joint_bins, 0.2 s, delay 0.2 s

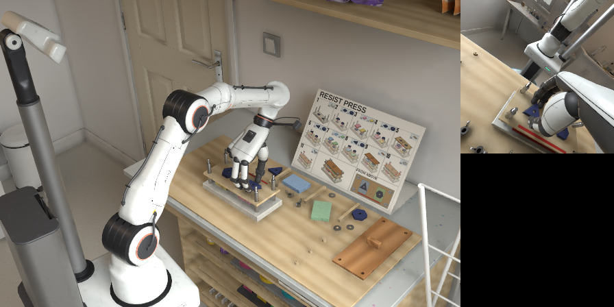R joints -16 38 76 -42 129 141, 548 132 99, 0 0 -100, -99 -14 0, 31, tips 21 40 176, 34 93 178, 9 92 178, -15 61 79, -31 59 72. Torso joints 495. Base. Camera -289 -1033 1185, 45 69 -56, 82 -58 -5

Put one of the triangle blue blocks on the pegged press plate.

128 124 121 112 149 112 108 128 120 128 127 137 128 128 138 128 128 127 132 128 127 131 128 128 128 128
